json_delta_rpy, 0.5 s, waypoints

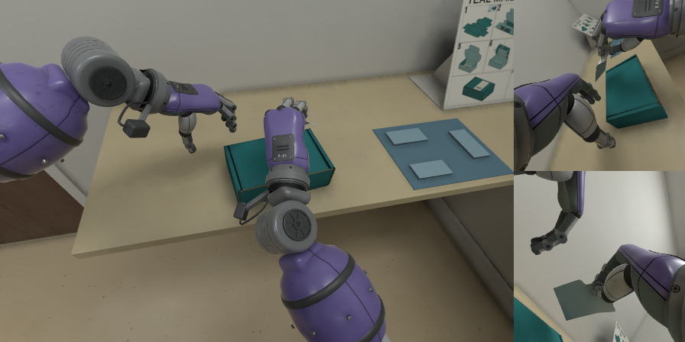R 548 -84 939, 86 -35 -36, 45 21 87, 0, tips 15 40 123, 21 51 126, 5 50 124, -13 47 121. L 550 69 897, 13 -8 -99, -51 85 -14, 76, tips 15 -2 125, 21 -93 126, 4 -94 125, -12 -93 122. Base. Head -3 52. Camera 179 -4 1246, 62 -3 -78, -5 -100 0

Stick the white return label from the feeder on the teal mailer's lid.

{"right": {"position": {"x": -0.5, "y": 9.0, "z": -0.7}, "rotation": {"roll": -0.4, "pitch": -0.9, "yaw": -0.1}, "thumb": {"thumb_x": 1.4, "thumb_y": 4.8, "thumb_z": -0.8}, "index": {"index_x": -0.5, "index_y": -3.4, "index_z": -0.9}, "middle": {"middle_x": 0.0, "middle_y": -3.0, "middle_z": -1.0}}, "left": {"position": {"x": 0.1, "y": 12.1, "z": 0.8}, "rotation": {"roll": 0.0, "pitch": -0.7, "yaw": -7.1}, "grip": 0.73, "thumb": {"thumb_x": 0.0, "thumb_y": -0.4, "thumb_z": -0.8}, "index": {"index_x": 0.0, "index_y": 2.7, "index_z": -0.6}, "middle": {"middle_x": 0.0, "middle_y": 3.5, "middle_z": 0.1}, "ring": {"ring_x": 0.0, "ring_y": 2.3, "ring_z": 0.0}}, "base": {"forward": 0.0, "left": -0.2, "turn_left": 0.0}}
